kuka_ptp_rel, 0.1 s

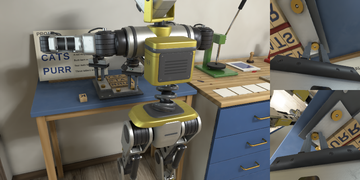R joints 90 1 -105 118 -97 77 -26, 230 50 38, 0 0 -100, 57 82 0, 24. L joints 82 50 -94 110 82 -83 27, 410 199 38, 0 0 -100, 56 83 0, 24. Torso joints 424. Base. Camera -779 378 490, 87 -29 -41, -32 -95 1

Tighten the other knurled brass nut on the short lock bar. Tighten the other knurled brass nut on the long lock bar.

R: PTP_REL {A1 -0.63, A2 -0.05, A3 0.33, A4 -0.08, A5 -0.41, A6 0.80, A7 12.69}
R: GRIP(14.5)
L: PTP_REL {A1 -0.09, A2 0.00, A3 0.03, A4 0.03, A5 -0.10, A6 0.01, A7 -12.60}
L: GRIP(14.1)
